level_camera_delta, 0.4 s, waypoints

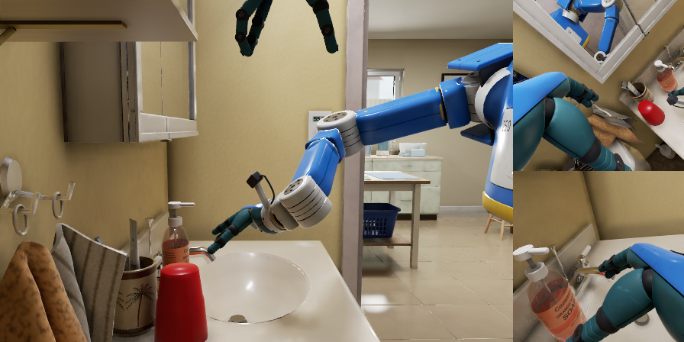R -83 226 801, -82 57 0, 0 0 100, 96, tips 15 -12 123, 21 106 124, 4 106 125. L 45 -114 570, 0 100 0, 99 0 -15, 96, tips 15 11 123, 21 -106 124, 4 -106 125. Camera 349, 0 10 99, 100 0 0

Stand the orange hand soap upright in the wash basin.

R443513500500500500489t500517504i500488503m500492500 L500500500500500500491t500492502i500508501m500506500
